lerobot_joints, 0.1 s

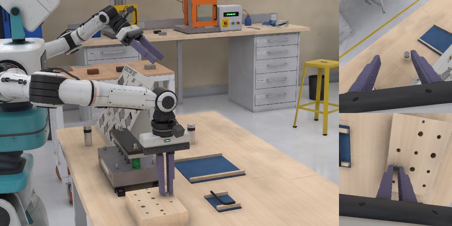R joints 106 64 -118 82 -81 78 -84, 486 -455 56, 0 0 -100, -99 -17 0, 12. L joints 93 61 -65 114 81 -69 -153, 556 192 322, 67 -37 -64, -48 -88 0, 72. Torso joints 376. Base. Camera 307 -1744 636, 14 95 -27, 99 -16 -3
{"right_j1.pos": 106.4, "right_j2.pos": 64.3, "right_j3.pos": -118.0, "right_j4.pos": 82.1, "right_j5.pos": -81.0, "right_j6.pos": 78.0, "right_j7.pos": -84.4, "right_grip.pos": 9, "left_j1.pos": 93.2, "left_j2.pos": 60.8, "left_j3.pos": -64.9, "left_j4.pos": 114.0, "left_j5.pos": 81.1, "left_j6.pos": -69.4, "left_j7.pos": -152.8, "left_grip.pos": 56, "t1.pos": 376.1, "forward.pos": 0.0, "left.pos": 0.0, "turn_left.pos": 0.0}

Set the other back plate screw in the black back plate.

{"right_j1.pos": 111.1, "right_j2.pos": 64.3, "right_j3.pos": -120.3, "right_j4.pos": 82.6, "right_j5.pos": -79.5, "right_j6.pos": 80.1, "right_j7.pos": -84.5, "right_grip.pos": 0, "left_j1.pos": 93.3, "left_j2.pos": 60.8, "left_j3.pos": -64.8, "left_j4.pos": 114.0, "left_j5.pos": 81.2, "left_j6.pos": -69.5, "left_j7.pos": -152.8, "left_grip.pos": 56, "t1.pos": 375.5, "forward.pos": 0.0, "left.pos": 0.1, "turn_left.pos": 0.0}
